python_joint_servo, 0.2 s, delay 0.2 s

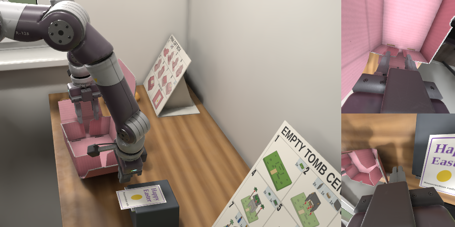R joints 23 53 28 77 38 39 -57, 450 -263 928, 0 42 -91, 2 -91 -42, 3. L joints -14 47 22 99 -5 9 -70, 431 96 933, 6 0 -100, -100 -2 -6, 43. Torso joints 857. Base. Camera 173 -1297 1673, 32 83 -46, 93 -36 1
right.servo_j([0.403, 0.918, 0.491, 1.341, 0.663, 0.682, -1.003])
right.gripper.move(0.003)
left.servo_j([-0.250, 0.825, 0.377, 1.723, -0.088, 0.157, -1.215])
left.gripper.move(0.043)
torso.move(0.857)
base.move(0.000, 0.000, 0.000)

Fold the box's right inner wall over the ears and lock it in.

right.servo_j([0.332, 0.808, 0.507, 1.424, 0.731, 0.720, -0.983])
right.gripper.move(0.032)
left.servo_j([-0.247, 0.851, 0.370, 1.703, -0.054, 0.171, -1.256])
left.gripper.move(0.044)
